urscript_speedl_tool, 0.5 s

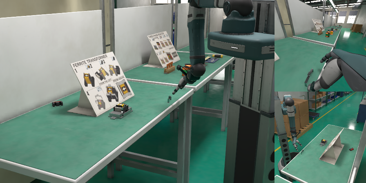R 223 536 1889, -58 79 21, 36 1 93, 54, tips 15 0 124, 15 94 126, 6 44 74. Base. Camera 608, 0 28 96, 100 0 0

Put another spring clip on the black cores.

speedl(in_tool([-0.003, 0.001, 0.018, 0.00, 0.01, -0.02]), a=5)
rq_move(111)
set_thumb([0.000, 0.000, 0.000])
set_index([0.000, 0.000, 0.000])
set_middle([0.000, 0.000, 0.000])
set_base([0.000, 0.000, 0.000])
